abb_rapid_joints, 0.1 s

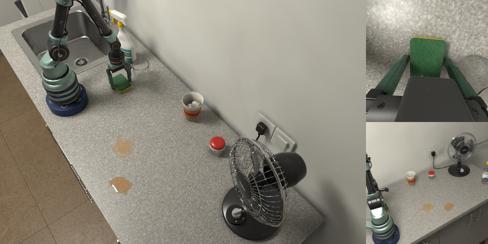R joints -32 17 145 19 -103, 213 131 21, -2 -1 -100, 71 71 -2, 80. Camera 633 -862 1081, -7 60 -79, 99 14 1
MoveAbsJ [-31.5,17.4,144.6,19.4,-103.5], vmax, fine, tool0;
g_MoveTo 79.6;

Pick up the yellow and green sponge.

MoveAbsJ [-31.8,17.1,145.2,18.7,-103.2], vmax, fine, tool0;
g_MoveTo 50.6;
